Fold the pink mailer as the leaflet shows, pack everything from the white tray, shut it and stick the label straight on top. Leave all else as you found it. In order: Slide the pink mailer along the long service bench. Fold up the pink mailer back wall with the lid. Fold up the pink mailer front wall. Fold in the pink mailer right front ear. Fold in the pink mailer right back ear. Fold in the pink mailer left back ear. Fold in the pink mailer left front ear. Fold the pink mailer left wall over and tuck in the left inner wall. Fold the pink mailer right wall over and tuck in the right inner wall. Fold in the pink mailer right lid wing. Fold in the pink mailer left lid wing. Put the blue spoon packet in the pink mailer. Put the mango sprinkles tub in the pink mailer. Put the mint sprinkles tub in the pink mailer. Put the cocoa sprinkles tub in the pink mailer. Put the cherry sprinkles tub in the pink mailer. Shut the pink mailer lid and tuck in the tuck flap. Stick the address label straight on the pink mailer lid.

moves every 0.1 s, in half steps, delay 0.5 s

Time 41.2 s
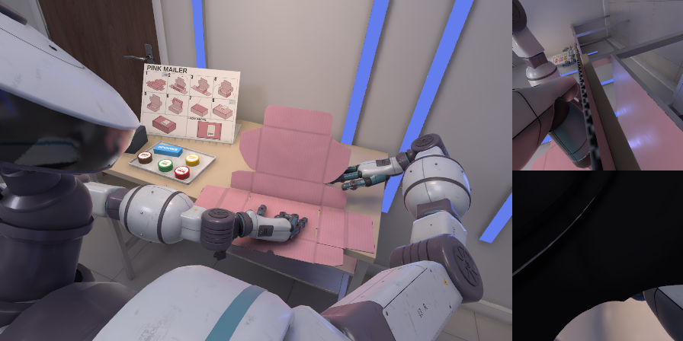C536 R593655436478597505405478522035t572628591i538678619m506689626e587612332 L529659413536533587407502537077t519509652i522378655m508445593e376634406

R587502457491518476500e544488444
R576478440485528464500e568494400 Li506508503
R563466433486530460500 Li506510503
R542466435485530462500 Li506508502
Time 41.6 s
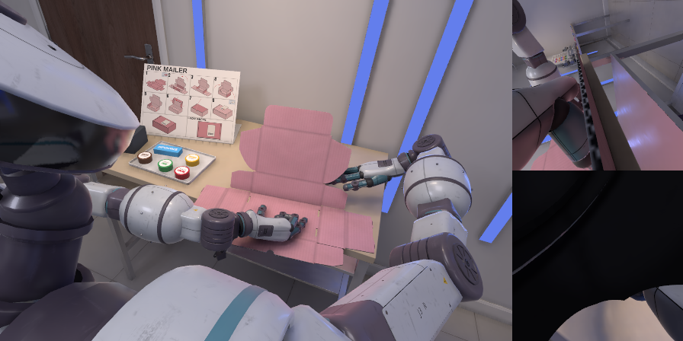C536 R596656435479598505405478523035t572628591i538678619m506689626e587612332 L529659413536533587407502537077t519509652i522378655m508445593e377634406

R510470441481528472500
R487472444478528479500 Li506506502
R478474446477528481500 Li506507502
R478486450481526484500
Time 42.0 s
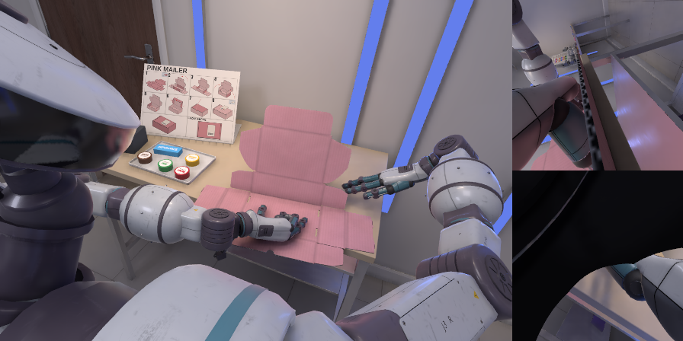C536 R614655424499600499408499538035t573628591i537678619m506689626e594609323 L529659413536533587407502537077t519509652i522378655m508445593e377633406

R476508458484520487500
R480524469488514491500 L497518504
R491528484e505502485 L497510504
R498520491 L497506504
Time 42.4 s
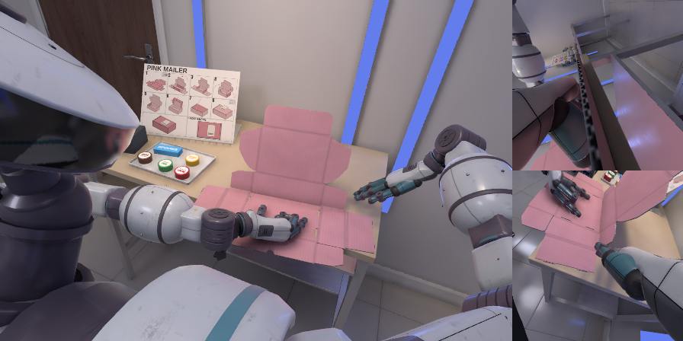C536 R616648410519597483420525555035t573628591i537678619m506689626e604607304 L529659413536533587407502537077t519510652i522378655m508445593e376633406

R497512485 Li506507502
R497504477 L497510504499504504500
R498504471498500500500 L495512503499508504500i504508502
R502502472 L495512503499512504500
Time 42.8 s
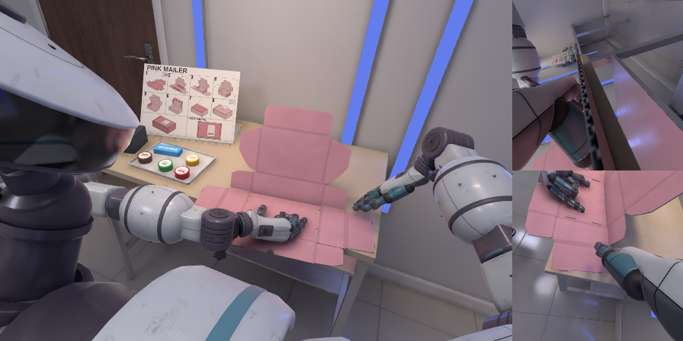C536 R612649401525592471431538562035t573628591i537678619m506689626e607606296 L529659413536533587407502537077t519509652i522379655m508445593e376633406

R503502474m502499501 L495512503499514504500t504497501i503507502
R501504474 L495512503499514504500
R502504472m503497503 L495512505500514502500i503504501e482472508
R501504476m503496504 L497512504500512502500i503502500e484476509
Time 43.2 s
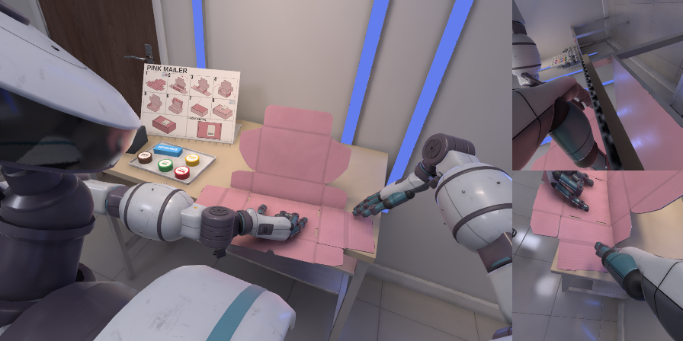C536 R611651397524593471431537562036t573628591i537678619m505690625e608606292 L530658413537534587408501539077t522509652i524379655m508445593e376632406

Rm504496505 L497512504i502501500
R502492498m503496504 L500514502t504499500
R503464505m502496505 L500516502i502502501
R503454507m500498502 L500516502
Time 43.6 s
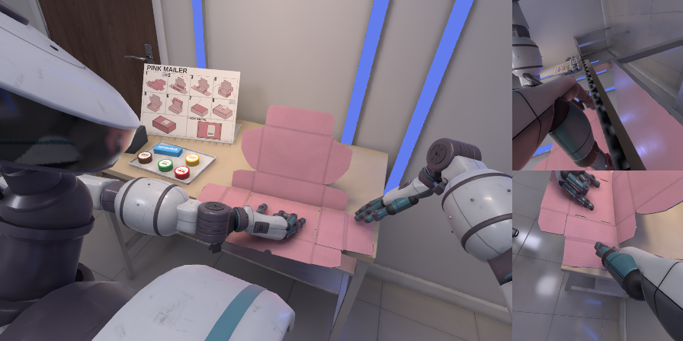C536 R611651392524593471432537563037t573628591i537678619m505692622e610606286 L529658413545534583412501547074t522508652i524383656m508445593e373629407

R501470506m498502499 Lt505498501i503500501
Rm498502498 Lt505498501i503498500
L500516502499502504500i503498499
Li504496499
